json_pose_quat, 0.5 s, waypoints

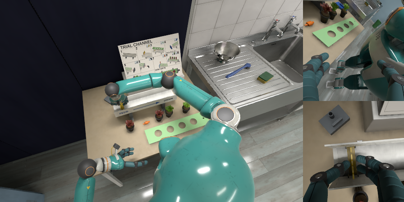R 585 -95 129, 23 -22 -95, -54 -84 7, 13, tips 0 -16 145, 12 14 146, -12 15 146. L 253 85 174, -36 -76 -54, -85 3 52, 107, tips 0 62 147, 12 -62 148, -12 -62 148. Base. Camera 46 187 933, 40 -43 -81, -75 -66 -2
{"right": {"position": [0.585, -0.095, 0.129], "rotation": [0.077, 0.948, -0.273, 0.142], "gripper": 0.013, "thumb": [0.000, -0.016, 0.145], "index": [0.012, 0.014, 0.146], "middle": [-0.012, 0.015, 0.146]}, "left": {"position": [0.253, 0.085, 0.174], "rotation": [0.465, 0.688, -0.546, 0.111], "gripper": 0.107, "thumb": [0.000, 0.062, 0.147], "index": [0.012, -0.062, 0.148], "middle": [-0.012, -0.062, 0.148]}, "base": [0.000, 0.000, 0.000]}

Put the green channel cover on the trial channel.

{"right": {"position": [0.548, -0.166, 0.196], "gripper": 0.017, "thumb": [0.000, -0.018, 0.145], "index": [0.012, 0.016, 0.146], "middle": [-0.012, 0.017, 0.146]}, "left": {"position": [0.275, 0.055, 0.198], "rotation": [0.424, 0.801, -0.419, 0.057], "gripper": 0.113, "thumb": [0.000, 0.067, 0.146], "index": [0.012, -0.065, 0.147], "middle": [-0.012, -0.065, 0.147]}}
